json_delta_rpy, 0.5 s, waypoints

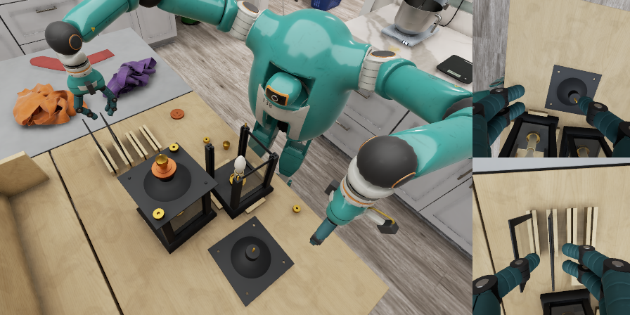R 543 -428 203, -1 0 -100, -94 34 1, 26, tips 0 -23 145, 12 21 147, -12 21 147. L 537 280 267, 0 0 -100, 98 -20 0, 64, tips 0 42 146, 12 -40 147, -12 -40 147. Base. Camera 827 197 770, -53 -27 -80, -53 85 7

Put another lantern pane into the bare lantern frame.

{"right": {"position": {"x": -0.1, "y": 0.9, "z": -2.7}, "rotation": {"roll": -0.2, "pitch": -0.1, "yaw": 0.0}, "thumb": {"thumb_x": 0.0, "thumb_y": -0.2, "thumb_z": -0.6}, "index": {"index_x": 0.0, "index_y": 1.0, "index_z": -0.3}, "middle": {"middle_x": 0.0, "middle_y": -0.3, "middle_z": 0.1}}, "left": {"position": {"x": 0.0, "y": -0.6, "z": -0.4}, "rotation": {"roll": 0.1, "pitch": -0.1, "yaw": -0.1}, "thumb": {"thumb_x": 0.0, "thumb_y": -0.3, "thumb_z": 0.0}, "index": {"index_x": 0.0, "index_y": -0.4, "index_z": 0.1}, "middle": {"middle_x": 0.0, "middle_y": -0.4, "middle_z": 0.1}}}
